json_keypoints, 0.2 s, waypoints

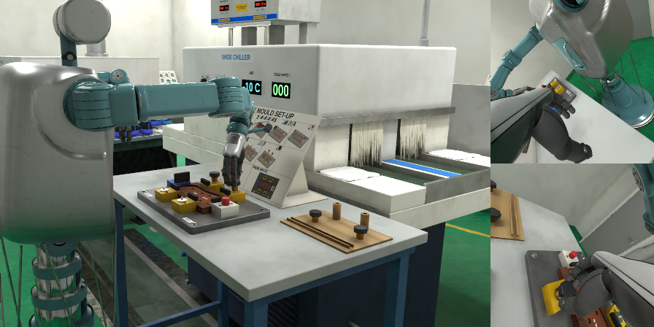R 480 -157 83, 0 0 -100, -81 -59 0, 27, tips 15 25 124, 24 68 126, 6 67 125. L 315 321 153, 0 0 -100, 18 98 0, 64, tips 15 -7 124, 21 -87 126, 4 -86 125. Base. Camera -230 -1279 442, 54 81 -23, 83 -55 1
{"right": {"points": [479.8, -157.4, 203.5, 498.5, -143.6, 83.5, 460.8, -171.1, 83.5], "thumb": [15.0, 25.4, 124.2], "index": [24.3, 67.6, 125.6], "middle": [6.2, 66.5, 125.3]}, "left": {"points": [315.4, 321.0, 272.9, 322.6, 362.4, 152.9, 307.7, 279.3, 153.0], "thumb": [15.0, -6.9, 124.4], "index": [21.1, -86.6, 125.7], "middle": [3.9, -86.1, 125.2]}, "base": [0.0, 0.0, 0.000]}

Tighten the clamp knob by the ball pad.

{"right": {"points": [480.6, -158.0, 203.5, 500.7, -148.4, 83.5, 460.3, -167.3, 83.5], "thumb": [15.0, 26.4, 124.2], "index": [23.3, 65.6, 125.6], "middle": [6.2, 65.5, 125.2]}, "left": {"points": [315.5, 320.9, 273.0, 322.6, 362.4, 153.0, 307.8, 279.2, 153.1], "index": [21.2, -87.0, 125.8], "middle": [3.9, -85.7, 125.3]}, "base": [0.1, 0.1, 0.000]}
